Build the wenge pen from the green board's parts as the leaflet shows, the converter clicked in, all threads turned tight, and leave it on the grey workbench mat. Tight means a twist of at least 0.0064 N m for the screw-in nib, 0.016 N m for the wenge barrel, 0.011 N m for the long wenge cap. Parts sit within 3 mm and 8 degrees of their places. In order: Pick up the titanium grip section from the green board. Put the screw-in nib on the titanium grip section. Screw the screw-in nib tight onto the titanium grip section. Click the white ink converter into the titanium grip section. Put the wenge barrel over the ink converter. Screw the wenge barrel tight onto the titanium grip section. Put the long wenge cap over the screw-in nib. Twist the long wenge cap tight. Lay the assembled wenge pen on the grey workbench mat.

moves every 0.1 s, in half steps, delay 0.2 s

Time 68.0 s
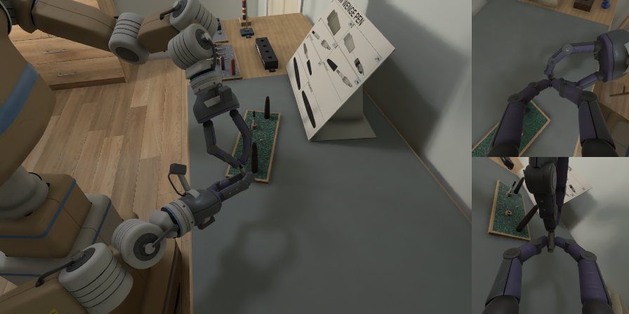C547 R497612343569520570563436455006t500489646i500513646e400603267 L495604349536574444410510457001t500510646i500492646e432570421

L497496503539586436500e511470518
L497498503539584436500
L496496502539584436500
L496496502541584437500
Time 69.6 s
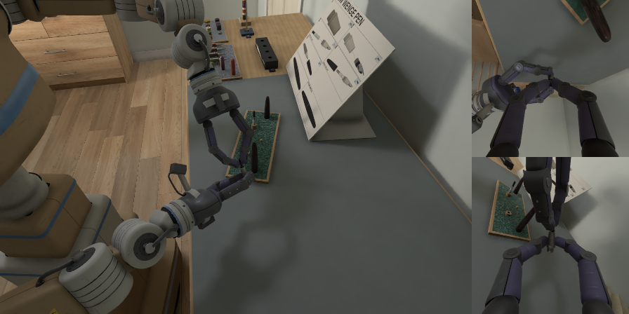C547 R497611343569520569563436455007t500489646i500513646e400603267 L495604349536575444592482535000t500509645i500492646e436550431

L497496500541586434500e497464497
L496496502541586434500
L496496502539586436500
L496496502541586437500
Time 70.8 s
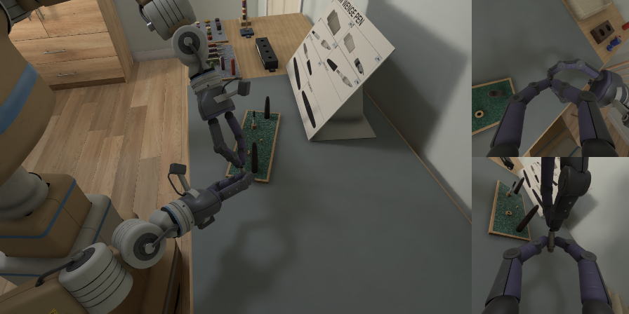C547 R497611343569520570563436455007t500489646i500513646e400603267 L495604349536574444439473426000t500509645i500492646e434530427

L497496503524552462500
hold
hold
L496496502500500500500
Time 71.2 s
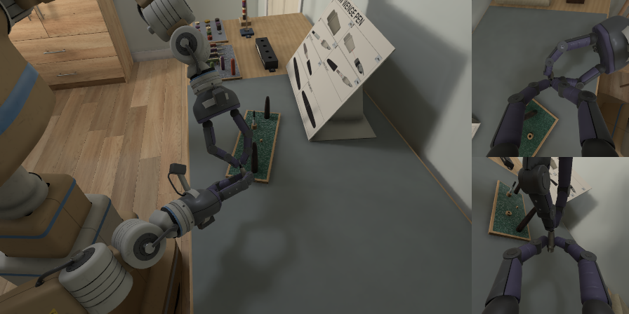C547 R497611343569520570563436455007t500489646i500513646e400603267 L495604349535575444409513460000t500509645i500492646e433527425

Lt500494498i500509496
Lt500498499i500503499
Lt500501500i500499500
Lt500503500i500497500
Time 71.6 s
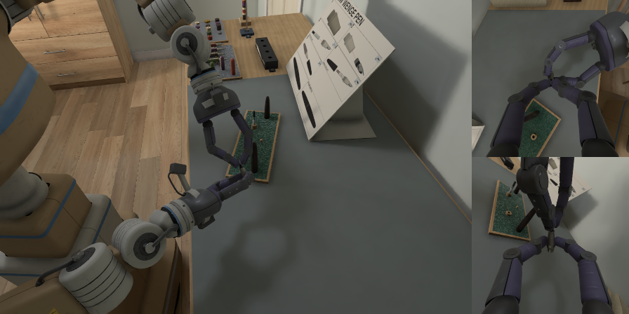C547 R497611343569520570563436456007t500489646i500513646e400603267 L495604349535575444409513461001t500509646i500492647e433526425

L499496501497494503500t500505500i500495500
L499498501483466525500t500509500i500491499
L497498500470436548500t500507500i500493500
L496498502462420560500t500504500
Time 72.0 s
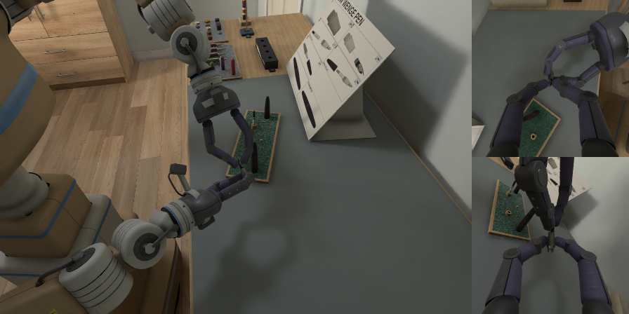C547 R497612343569520569563436455007t500489646i500513646e400603267 L495604349536575444410510457009t500513646i500488647e433527426

L496498502461414564500
L496498502459414566500
L497496500459416563500
L499496501460416561500
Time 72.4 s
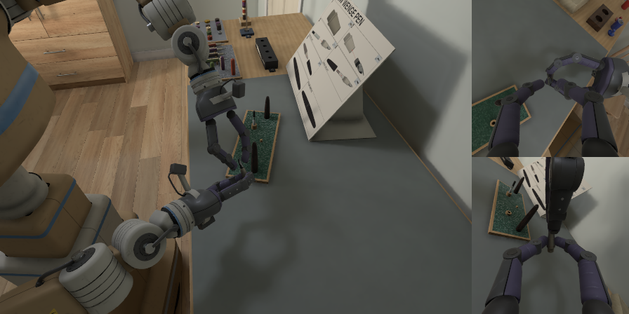C547 R497612343569520569563436455007t500489646i500513646e400603267 L495604349535575444454462420020t500519646i500482647e435533429

L499496501460416561500
L497498500461416564500
L497498500461416564500e506526497
L497498500460416561500
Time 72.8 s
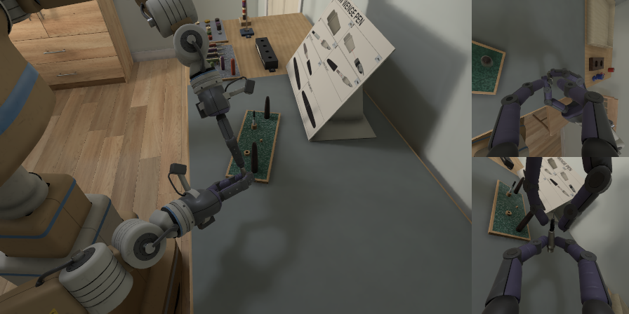C547 R497611343569520569563436455007t500489646i500513646e400603267 L495604349536574444527434430020t500519646i500482647e435540431

L496498502459414563500
L496496502461414564500
L497496500461416564500
L499496499459416563500
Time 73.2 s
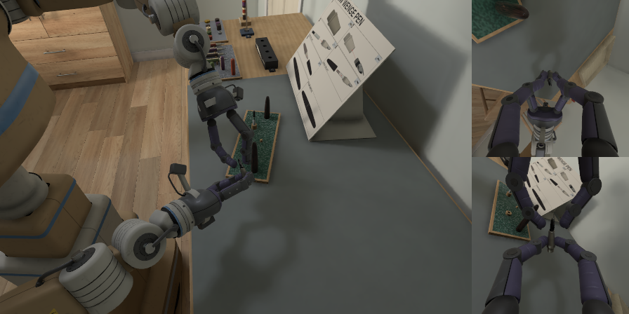C547 R497611343569520569563436455007t500489646i500513646e400603267 L495604349536575444583447483020t500519646i500482647e436546431

L497498500459416563500
L496498502460418561500
L496498502461416564500
L497498500459414566500
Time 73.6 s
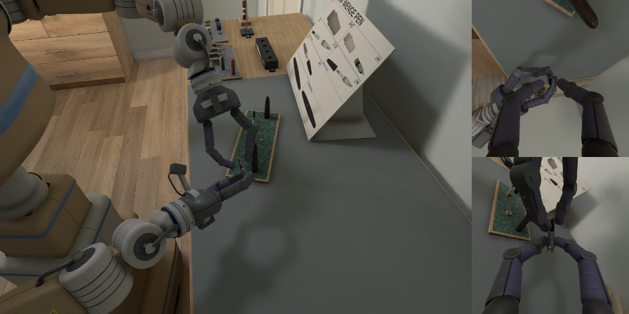C547 R497611343569520569563436455007t500489646i500513646e400603267 L495604349536575444588493546020t500519646i500482647e436552431

L497498500459416563500
L497498500459416563500
L497496503461416564500
L497496500461414564500
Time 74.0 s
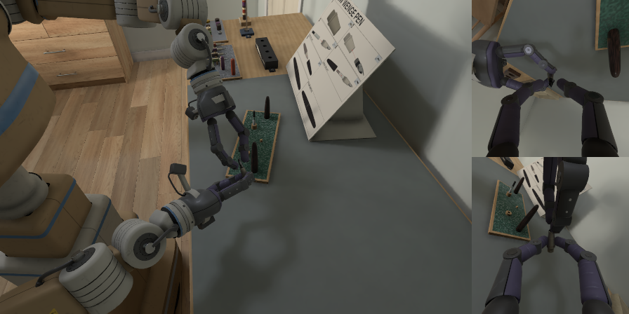C547 R497612343569520569563436455007t500489646i500513646e400603267 L495604349536574444539543581020t500519646i500482647e435558429

L496498499461414564500
L497498500459416563500
L496498502459416563500
L496498502459416563500
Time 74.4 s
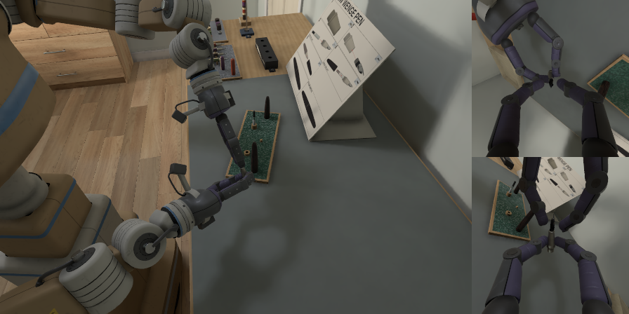C547 R497611343569520569563436455007t500489646i500513646e400603267 L495604349535575444465566566020t500519646i500482647e434563426

L497496500461416564500
L497496500461414564500
L497498500461414564500e497510486
L496498502459416563500
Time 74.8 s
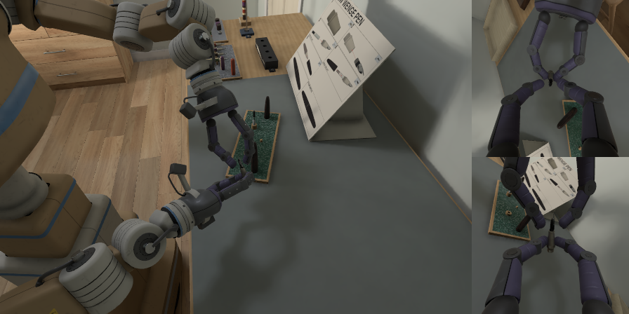C547 R497611343569520569563436455007t500489646i500513646e400603267 L495604349535575444413548510020t500519646i500482647e433567423

L497496503463422558500
L496496502476448538500
L497496500491480513500
hold
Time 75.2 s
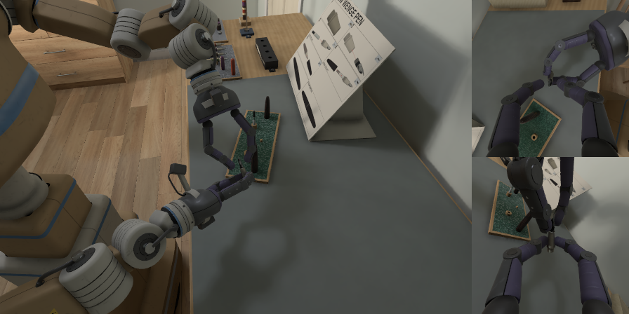C547 R497611343569520569563436455007t500489646i500513646e400603267 L495604349535575444413503450020t500519646i500482647e432570420

hold
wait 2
L496498499500500500500t500495500i500505500
L496498499499498501500
Lt500495500i500505500
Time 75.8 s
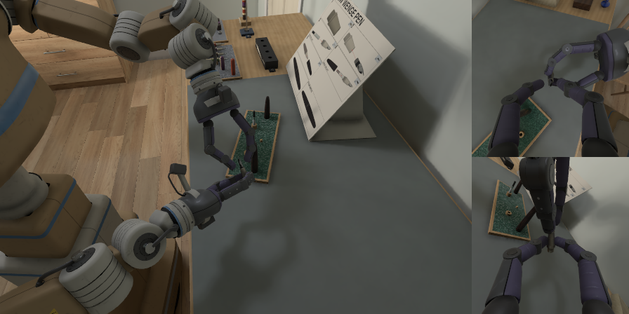C547 R497611343569520569563436455007t500489646i500513646e400603267 L495604349536575444415501447020t500519646i500482647e432570420

Lt500495500i500506500
Lt500495500i500505500
Lt500495500i500506500
Lt500495500i500506500
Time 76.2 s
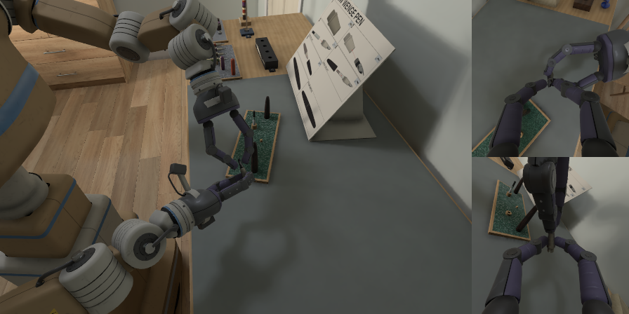C547 R497611343569520569563436455006t500489646i500513646e400603267 L495604349536574444416500446007t500512646i500488647e432570420

L496496502501502499500t500499499i500504498
Lt500496498i500508496
L496498502504506496500t500493496i500513493
L496498502514534475500t500491496i500513494
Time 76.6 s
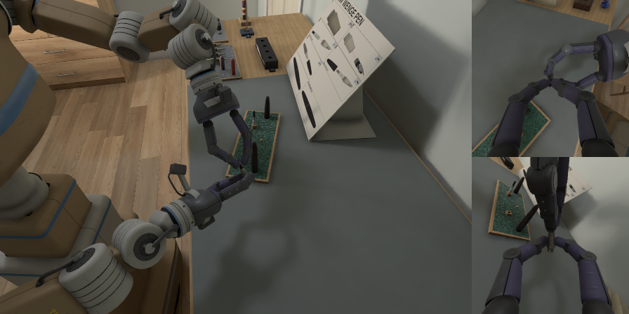C547 R497611343569520569563436455006t500489646i500513646e400603267 L495604349536575444415500447003t500510646i500491647e432570420

L496496502530564452500i500513494
L497496503538580440500
L497496500541586434500
L497498503539584436500
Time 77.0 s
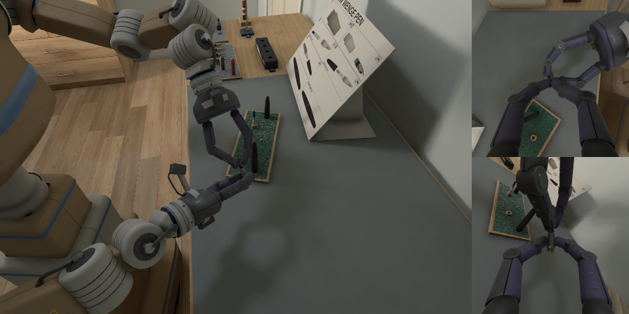C547 R497611343569520570563436456006t500489646i500512646e400603267 L495604349536575444407527476000t500509646i500492646e433568422

L496496502538584437500
L496496502541586437500
L497496500541584437500
L497496503539584436500
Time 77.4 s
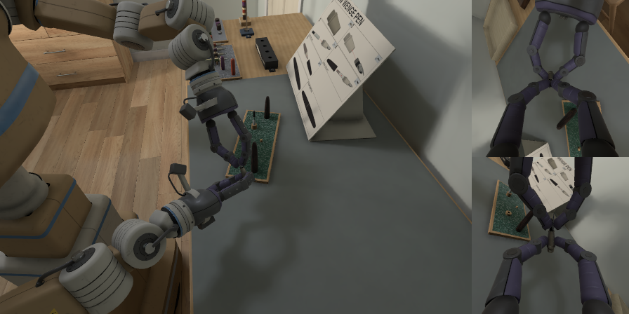C547 R497611343569520569563436455007t500489646i500513646e400603267 L495604349535575444433563541000t500509646i500492646e434564425

L497496503538584437500
L496496502538584437500
L496496502539584436500
L497496500539582436500
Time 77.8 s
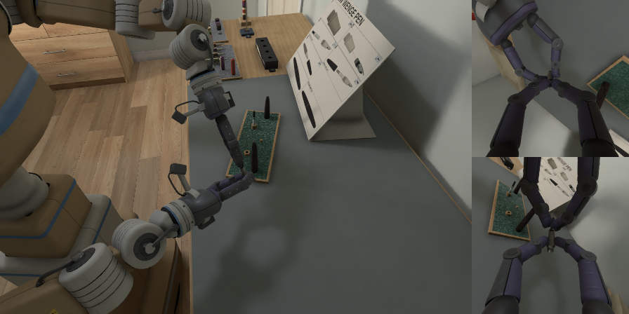C547 R497611343569520569563436455007t500489646i500513646e400603267 L495604349535575444502560580000t500509646i500492646e435559428

L499496501541584437500
L497496500541584437500
L497494500539586436500e503464503
L496494502538584437500
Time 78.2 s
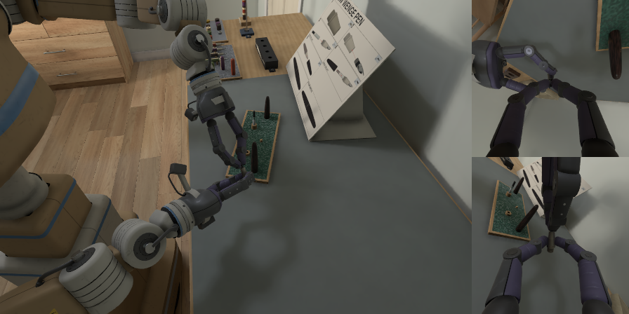C547 R497611343569520569563436455007t500489646i500513646e400603267 L495604349535575444569520570000t500509646i500492646e435554430

L497494503539582436500
L496496502539584436500
L497496500539586436500
L497496500540584439500
